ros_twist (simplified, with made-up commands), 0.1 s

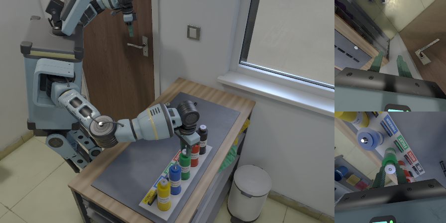R 499 -560 182, 0 0 -100, -33 94 0, 28. L 404 267 358, 8 -1 -100, 17 99 0, 39. Base. Camera 242 -1277 1025, 18 75 -64, 97 -24 0

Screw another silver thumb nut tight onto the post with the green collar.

right_twist: {linear: {x: 0.000, y: 0.000, z: 0.000}, angular: {x: 0.00, y: 0.00, z: 2.03}}
right_gripper: {position: 0.043}
left_twist: {linear: {x: 0.000, y: 0.000, z: 0.000}, angular: {x: 0.00, y: 0.00, z: 0.00}}
left_gripper: {position: 0.039}
cmd_vel: {linear: {x: 0.000, y: 0.000}, angular: {z: 0.00}}
